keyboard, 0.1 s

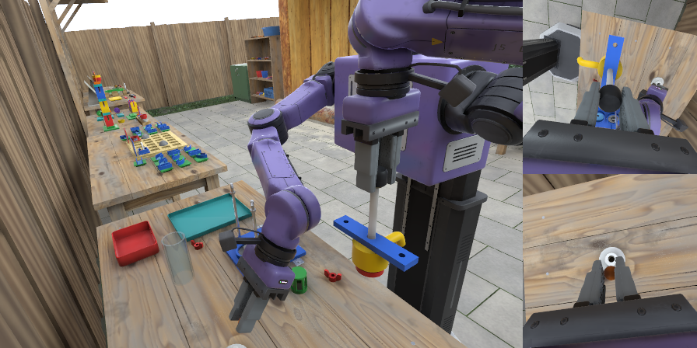R -76 437 367, -49 82 -28, -50 0 87, 19. L 150 199 396, 0 100 0, -87 0 -50, 31. Base. Camera 525, -4 41 91, 100 10 0

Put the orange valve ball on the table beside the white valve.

R> a8 f5 s5 x19 L> x31
